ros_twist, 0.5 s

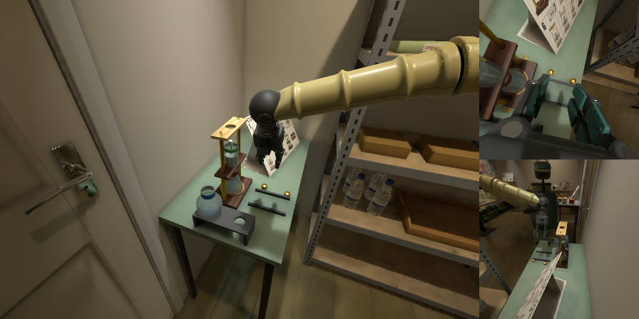R 693 -140 914, 39 -19 -90, -44 -90 0, 45. Head -3 33. Camera 139 -5 1273, 84 -4 -54, -5 -100 0

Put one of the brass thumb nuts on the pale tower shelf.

twist: {linear: {x: 0.018, y: -0.121, z: -0.217}, angular: {x: 0.25, y: 0.49, z: -0.09}}
gripper: {position: 0.045}
head: {pan: 0.00, tilt: 0.00}
